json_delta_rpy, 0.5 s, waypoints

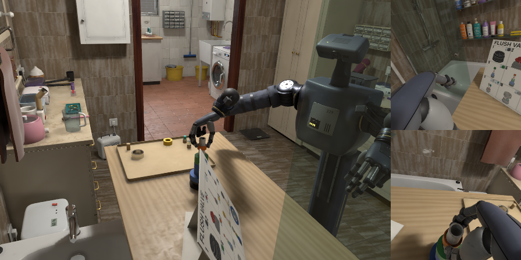R 595 -210 190, 25 32 -92, 79 -62 0, 30, tips 15 24 124, 24 69 125, 6 69 125, -10 43 56, -22 41 51. L 529 341 291, 41 -26 -88, -83 -51 -23, 96, tips 15 13 123, 24 -105 124, 6 -106 125, -10 -40 66, -21 -39 59. Base. Camera 1275 635 727, -55 -73 -40, -81 59 4

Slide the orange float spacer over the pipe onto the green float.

{"right": {"position": {"x": -0.1, "y": -0.5, "z": -31.9}, "rotation": {"roll": -0.6, "pitch": 0.0, "yaw": 0.0}, "grip": 0.16, "thumb": {"thumb_x": 0.0, "thumb_y": 3.0, "thumb_z": 0.0}, "index": {"index_x": 0.0, "index_y": -2.0, "index_z": 0.0}, "middle": {"middle_x": 0.0, "middle_y": -2.0, "middle_z": 0.0}, "ring": {"ring_x": -0.3, "ring_y": -0.6, "ring_z": 0.2}, "little": {"little_x": 0.6, "little_y": -0.7, "little_z": 0.2}}, "left": {"position": {"x": -0.1, "y": -0.2, "z": 0.1}, "thumb": {"thumb_x": -0.1, "thumb_y": 0.2, "thumb_z": 0.4}, "index": {"index_x": -0.1, "index_y": 0.0, "index_z": 0.5}, "ring": {"ring_x": -0.1, "ring_y": -0.2, "ring_z": -0.7}, "little": {"little_x": 0.3, "little_y": 0.0, "little_z": 0.1}}}
